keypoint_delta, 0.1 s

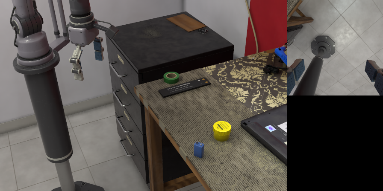R -185 539 933, 0 100 0, -38 0 -92, 106. Camera 796, -3 56 82, 100 6 0

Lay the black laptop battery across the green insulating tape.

R500500500495500489505500511
